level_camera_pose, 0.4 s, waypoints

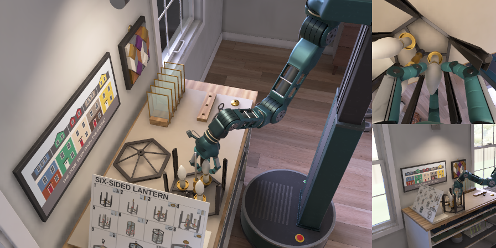R 44 1142 885, -4 100 -3, 96 5 29, 35, tips 0 -25 152, 22 13 152, -23 13 152. Base. Camera 2116, -2 71 70, 100 3 0
R511786471496600497596505529035t500500500i500500500m500500500 B500500500

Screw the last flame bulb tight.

R511786471496600497596505528029t500504500i497498500m504498500
